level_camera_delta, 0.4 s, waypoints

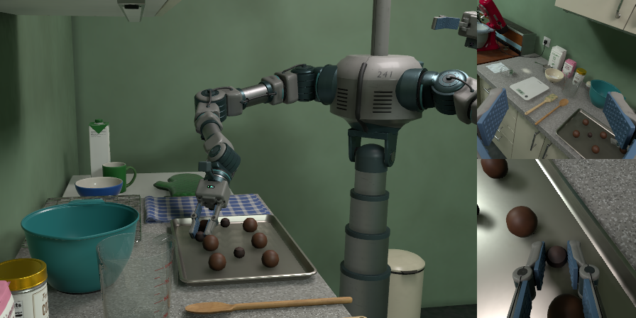R -82 437 1263, -22 62 -75, -96 0 28, 23. L 451 -22 1206, -68 7 -73, -72 -21 66, 96. Base. Camera 463, 0 21 98, 100 -1 0

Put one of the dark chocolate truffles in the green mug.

R497462506500500500496 L500500500 B500500500
